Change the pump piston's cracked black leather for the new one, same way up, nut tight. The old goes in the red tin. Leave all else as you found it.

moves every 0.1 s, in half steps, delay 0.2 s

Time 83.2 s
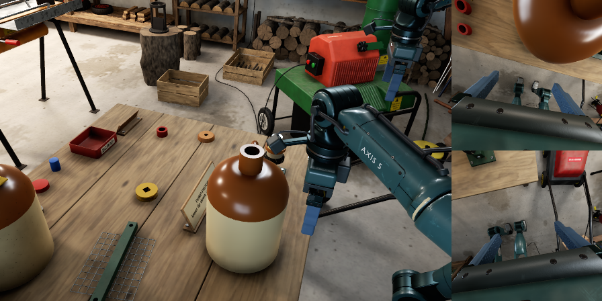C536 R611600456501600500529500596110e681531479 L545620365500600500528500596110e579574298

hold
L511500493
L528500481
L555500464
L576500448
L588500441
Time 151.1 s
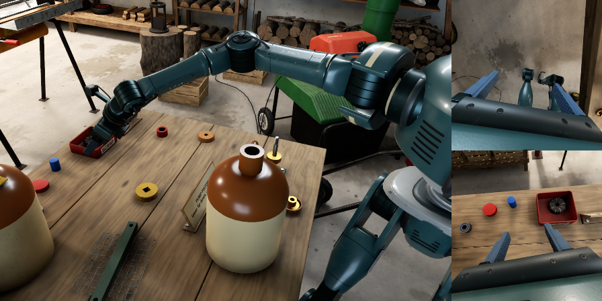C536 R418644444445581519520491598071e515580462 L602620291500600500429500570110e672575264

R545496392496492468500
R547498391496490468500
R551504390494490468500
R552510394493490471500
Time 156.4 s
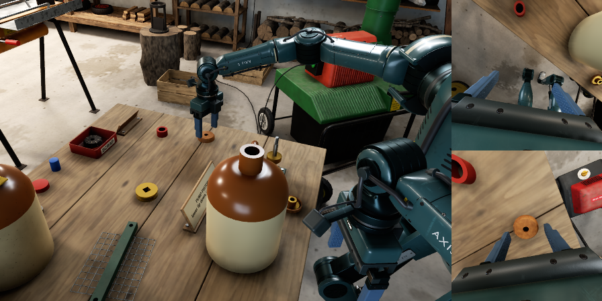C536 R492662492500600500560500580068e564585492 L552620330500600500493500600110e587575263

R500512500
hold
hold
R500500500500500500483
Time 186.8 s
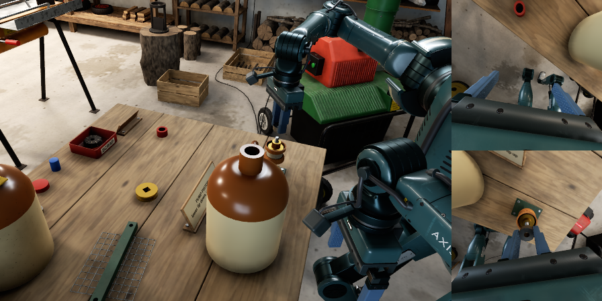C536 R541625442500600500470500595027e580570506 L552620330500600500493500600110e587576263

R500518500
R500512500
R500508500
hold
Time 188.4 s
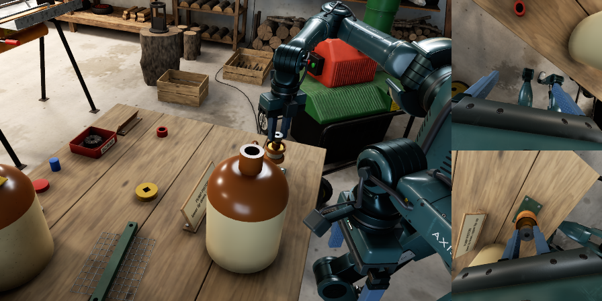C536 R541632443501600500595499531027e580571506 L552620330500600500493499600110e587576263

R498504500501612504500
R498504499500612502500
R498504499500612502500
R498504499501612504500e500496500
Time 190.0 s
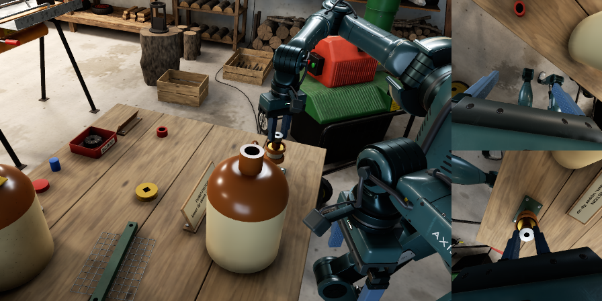C536 R541632442501600499405501469027e580568505 L552620330500600500493500600110e587576263

R498502500502528501500
hold
hold
R498502500500494502510
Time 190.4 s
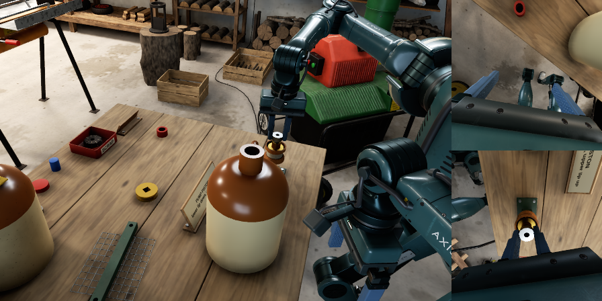C536 R541632442501600500400501509027e580567505 L552620330500600500493500600110e587576263

R498502500500482502500
R500502500502448501500
R500500500502414500500
R500500500502394500500
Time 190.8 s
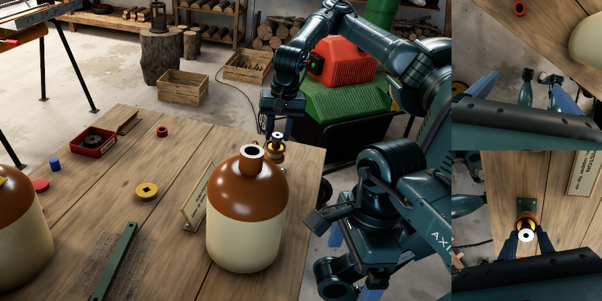C536 R541632442500600500400500500037e580567505 L552620330500600500493500600110e587576263

R500498500500392500500
R500500500500392498500e500500500
R500500500501390498500
R500500500502392500500
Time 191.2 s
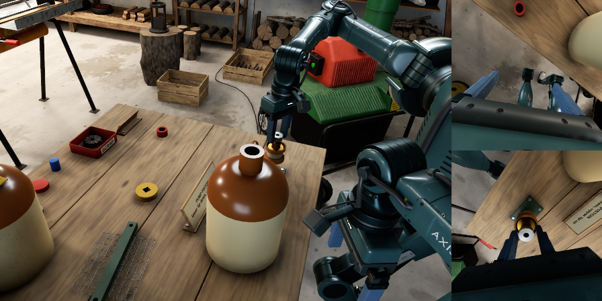C536 R541632442500600500426500433037e580569505 L552620330500600500493500600110e587576263

R500500500500390500500
R500500500500392500500e502500501
R500500500500392498500
R500500500501392498500
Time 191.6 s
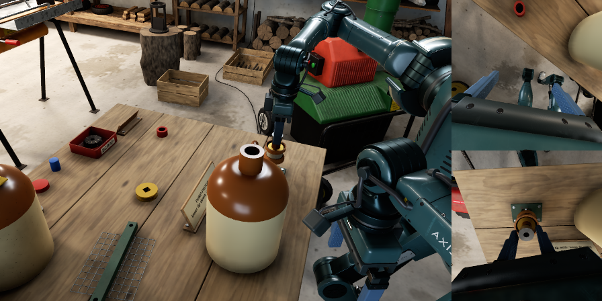C536 R541632442500600500495500400037e580570506 L552620330500600500493500600110e587576263

R500500500502392500500
R500500500500392500500e500498498
R500500500500392498500
R500500500500390498500
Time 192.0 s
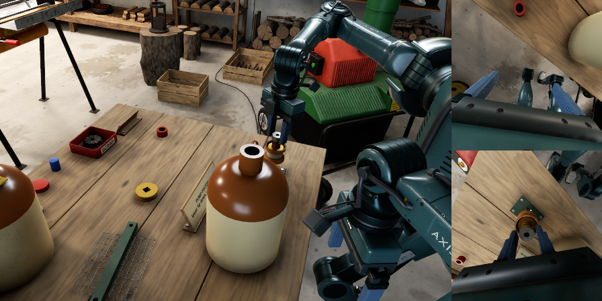C536 R541632442500600501566501425037e580570505 L552620330500600500493500600110e587576263

R500500500500390500500
R500500500500392500500
R500500500502392500500e497498497
R500500500501392498500
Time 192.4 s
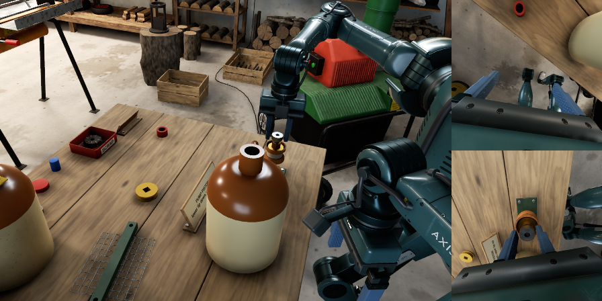C536 R541632442500600500600500493037e580571506 L552620330500600500493500600110e587576263

R500498500500392498500
R500500500500390498500
R500500500500392500500e500502500
R500500500502392500500
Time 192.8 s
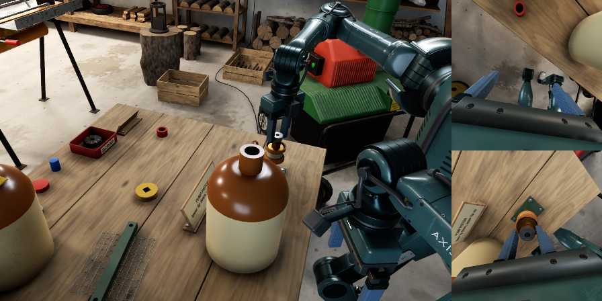C536 R541632442500600500576500565037e580571506 L552620330500600500493500600110e587576263

R500500500502390500500
R500500500500390498500e500502500
R500500500500390498500
R500500500500392500500
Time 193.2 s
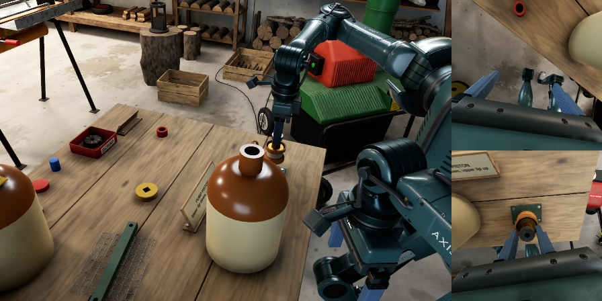C536 R541632442500600500508500600037e580572506 L552620330500600500493500600110e587576263

R500500500502400500481e500496500
R500500500502442500500
R500500500500492500500
R500500500500546500500
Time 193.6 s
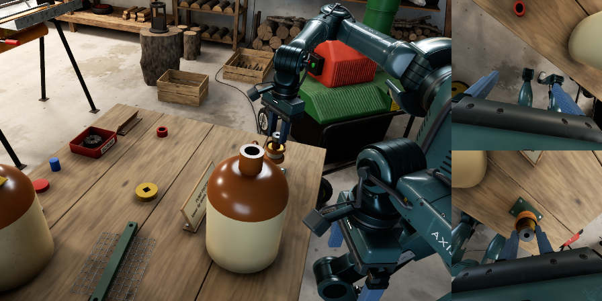C536 R541632442500600500440500580030e580572506 L552620330500600500493500600110e587576263

R500500500500586500500
R500500500499606502500
R500500500499610502500
R500500500499610502500e502492500
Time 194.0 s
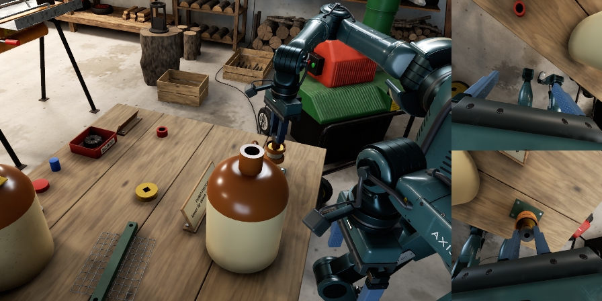C536 R541632442500600500475500597027e580572506 L552620330500600500493500600110e587576263

R500500500499610502500
R500500498499608502500
R500500498499608502500
R500500498499608502500
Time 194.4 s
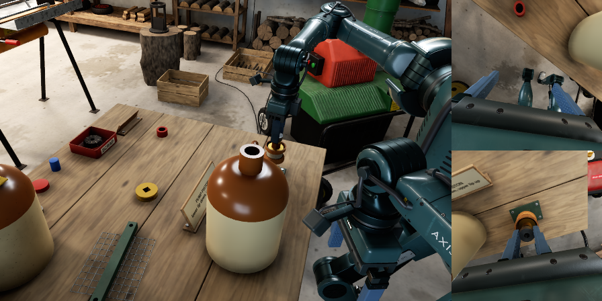C536 R541632443500600500550499586027e580571506 L552620330500600500493500600110e587576263

R500500498499610502500e502492500
R500500498499608504500
R499500496499608504500
R497500497499608504500
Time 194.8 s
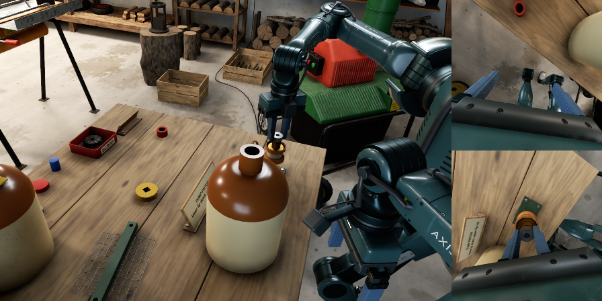C536 R541632443501600500596499526027e580571506 L552620330500600500493500600110e587576263

R497500497499608504500
R497500497501610504500e500494500
R497500497501610504500
R495500497501610504500
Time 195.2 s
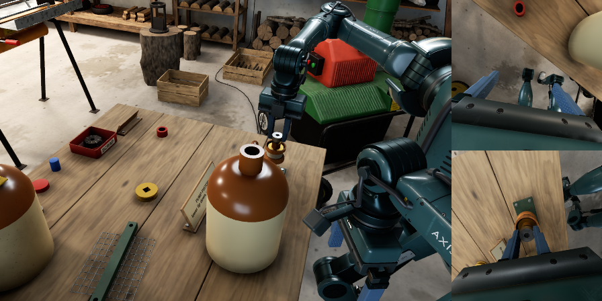C536 R541632443501600500588499452027e580571506 L552620330500600500493500600110e587576263

R496500499501610504500e500494498
R496500499501610504500
R496500499501608504500
R496500499501610504500
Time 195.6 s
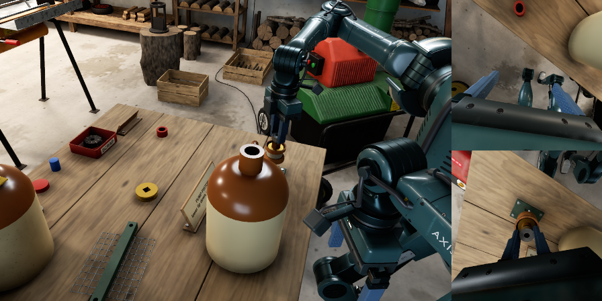C536 R542632443502600500528499404027e580570506 L552620330500600500493500600110e587576263

R496500499503610503500e497492497
R496500499503610503500
R496500501503608503500
R496500501501608504500
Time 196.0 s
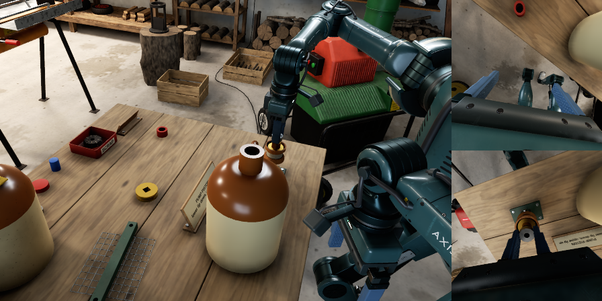C536 R542632442501600499452500412027e580569506 L552620330500600500493500600110e587576263

R496500501501610504500e500492498
R496500501500610502500
R496500501500602502500
R496500501500566502500
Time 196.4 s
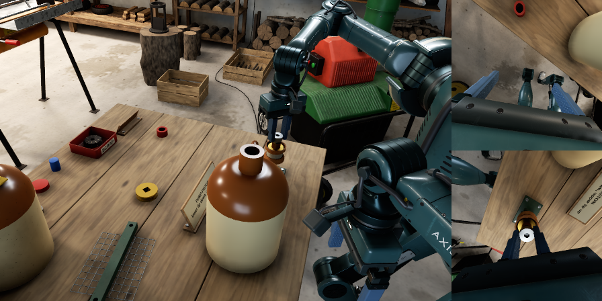C536 R541632442501600500405501470027e580568505 L552620330500600500493500600110e587576263

R497500503500526502500
hold
hold
R499500502502494501510
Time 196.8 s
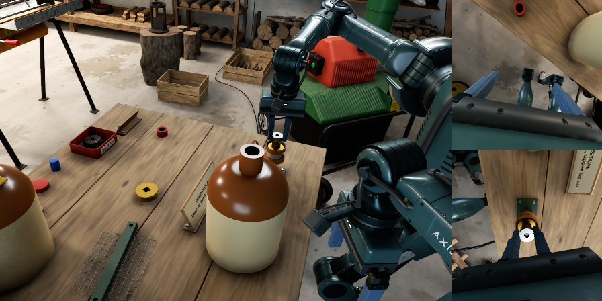C536 R541632442501600500400501509027e580568505 L552620330500600500493500600110e587576263

R499500502502482501500
R498500500500448502500
R500500500500414500500e502498501
R500500500500396500500
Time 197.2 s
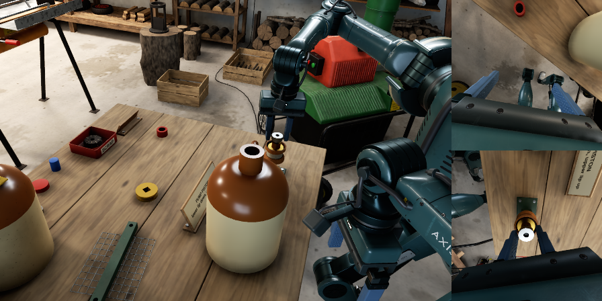C536 R541632442500600500400500500037e580568505 L552620330500600500493500600110e587576263

R500500500500390500500
R500500500502392500500
R500500500502392500500e497498497
R500500500501390498500
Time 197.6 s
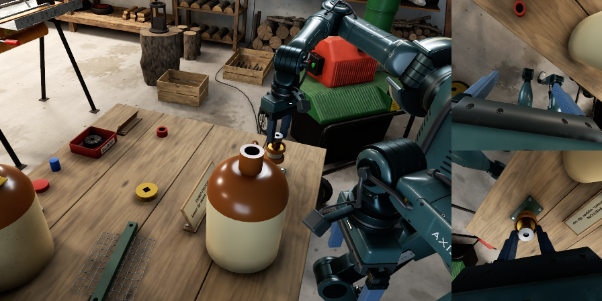C536 R541632442500600500426500433037e580569506 L552620330500600500493500600110e587576263

R500500500500392498500
R500500500500392498500
R500500500500392500500
R500500500500390500500e502498501
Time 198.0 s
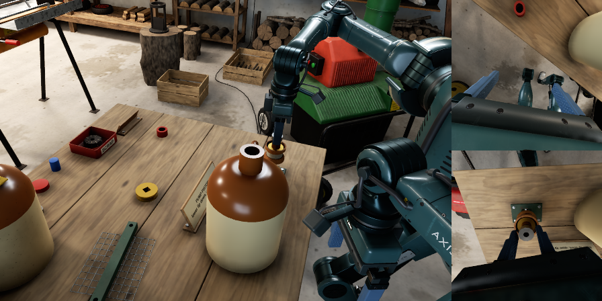C536 R541632442500600500494500400037e580569505 L552620330500600500493500600110e587576263

R500500500502390500500
R500500500502392500500
R500500500501392498500
R500500500500392498500
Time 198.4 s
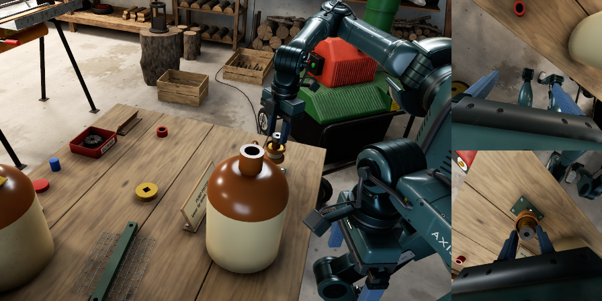C536 R541632442500600501566501425037e580569506 L552620330500600500493500600110e587576263

R500500500500390498500e500496498
R500500500500392500500
R500500500500390500500
R500500500502392500500
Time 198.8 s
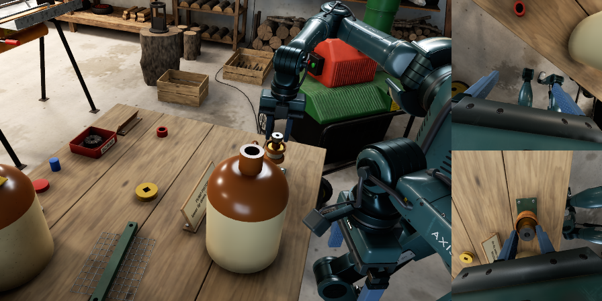C536 R541632442500600500600500493037e580570506 L552620330500600500493500600110e587576263

R500500500501390498500
R500500500500390498500e500498498
R500500500500392498500
R500500500500392500500
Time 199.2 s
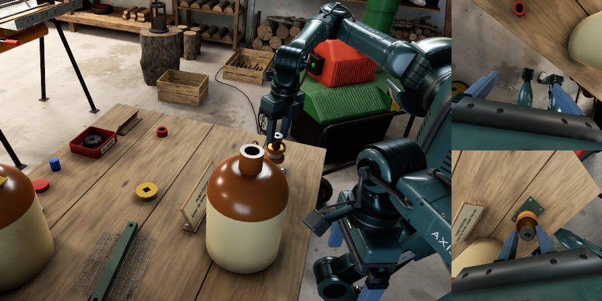C536 R541632442500600500576500565037e580571506 L552620330500600500493500600110e587576263

R500500500502390500500
R500500500502390500500
R500500500501392498500e500498502
R500502500500392498500
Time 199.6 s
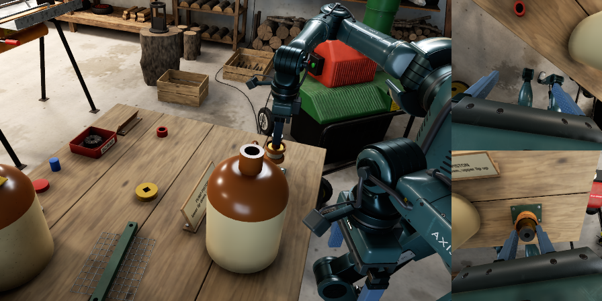C536 R541632442500600500509500600037e580572506 L552620330500600500493500600110e587576263

R500500500500398498481
R500500500500438500500
R500500500500492500500
R500500500500548500500
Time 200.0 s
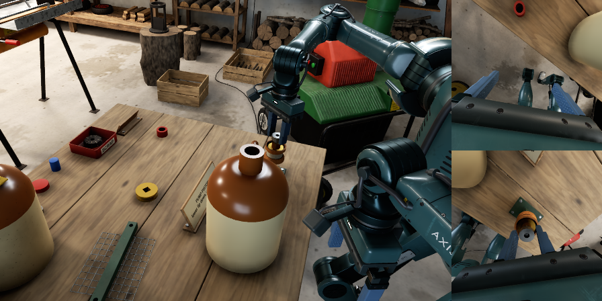C536 R541632442500600500440500580033e580572506 L552620330500600500493500600110e587576263

R500500500500586500500e500496500
R500500500500606502500
R500500500500610502500
R500500500500610502500e500496500
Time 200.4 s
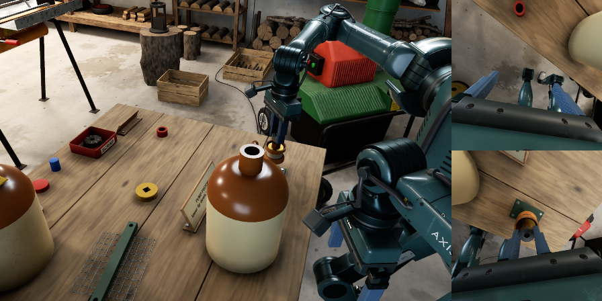C536 R541632442500600500475500597027e580572506 L552620330500600500493500600110e587576263

R500500500500608502500
R500500498500608502500
R500500498499608502500e502492500
R500500498499610502500
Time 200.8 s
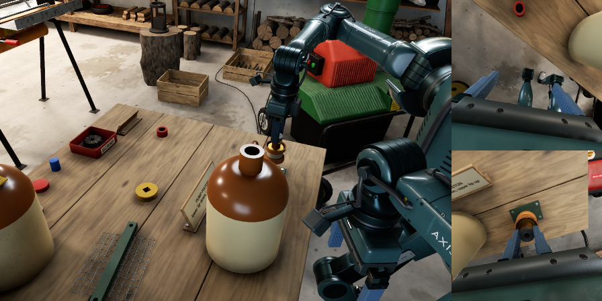C536 R541632443501600500550499587027e580572506 L552620330500600500493500600110e587576263

R500500498500608502500
R500500498500608502500
R498500499501608504500
R497500497501610504500e497494497
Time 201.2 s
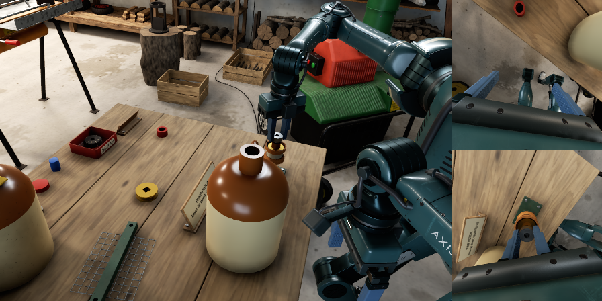C536 R541632443501600500596499526027e580571506 L552620330500600500493500600110e587576263

R497500497501608504500
R497500497499608504500
R497500497499608504500e502492500
R495500497501610504500
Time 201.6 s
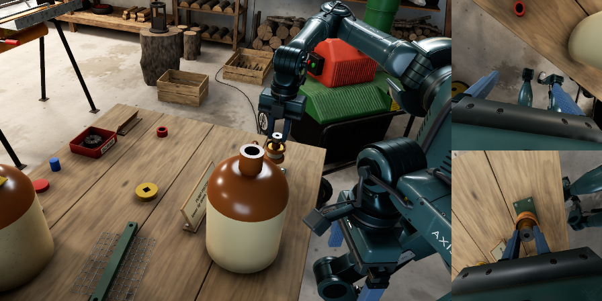C536 R541632443501600500587499452027e580570506 L552620330500600500493500600110e587576263

R495500497501610504500
R496500499501610504500
R496500499501608504500
R496500499501608504500e500494498
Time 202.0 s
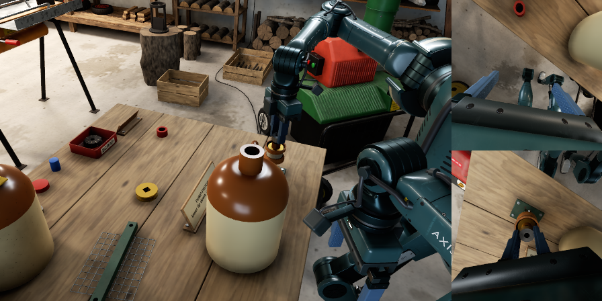C536 R542632443502600500528499404027e580569505 L552620330500600500493500600110e587576263

R496500499503608503500
R496500499503610503500
R496500501503610503500
R496500501503610503500e500494500
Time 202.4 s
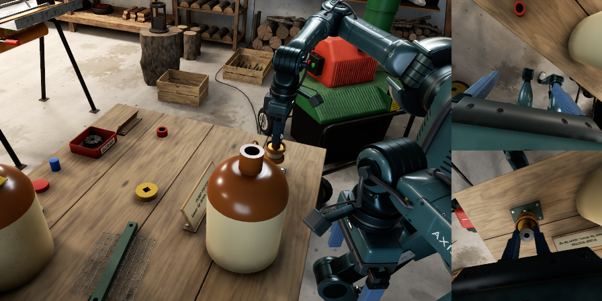C536 R542632442501600499453500412027e580569506 L552620330500600500493500600110e587576263

R496500501501608504500
R496500501501608504500
R496500501500602502500e500494498
R496500501500566502500
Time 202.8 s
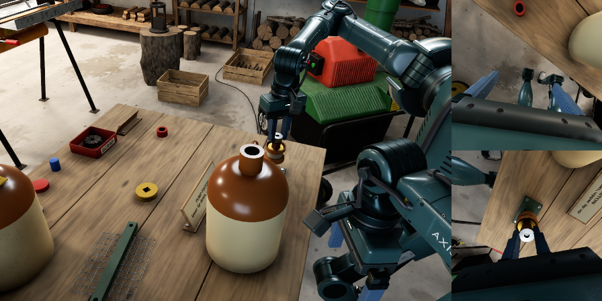C536 R541632442501600500404501470027e580569505 L552620329500600500493500600110e587576263

hold
hold
hold
R499500502502494501510
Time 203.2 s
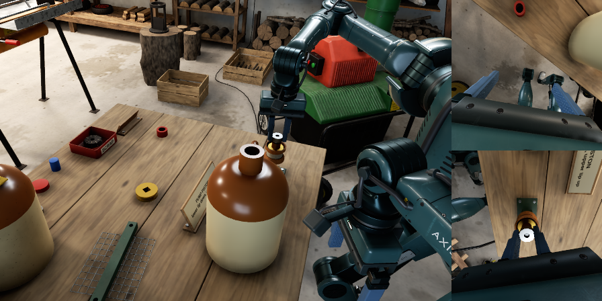C536 R541633442501600500400501509027e580568505 L552620330500600500493500600110e587576263

R499500502502482501500
R498500500500448502500
R500500500500414500500
R500500500500396500500
R500500500502392500500e500498500
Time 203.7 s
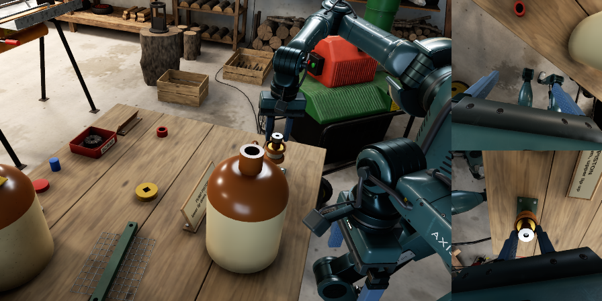C536 R541633442500600500400500492037e580568505 L552620330500600500493500600110e587576263

R500500500502392500500
R500500500500392498500
R500500500500390498500
R500500500500390500500e500502500
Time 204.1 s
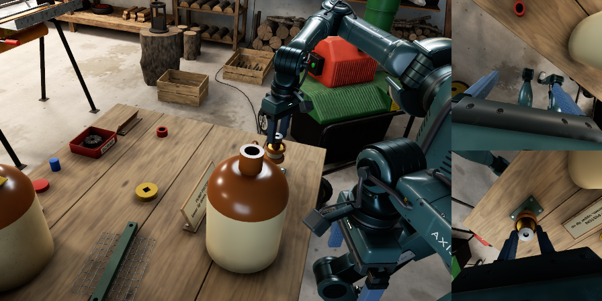C536 R541632442500600501433500426037e580569505 L552620330500600500493500600110e587576263

R500500500502390500500
R500500500502392500500
R500500500500392498500e500498498
R500500500500392498500
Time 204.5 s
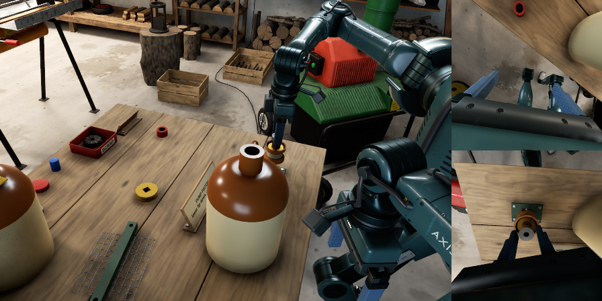C536 R541632442500600500504500400037e580569505 L552620330500600500493500600110e587576263

R500500500500390500500
R500500500502390500500
R500500500502392500500
R500500500500392498500e500500500
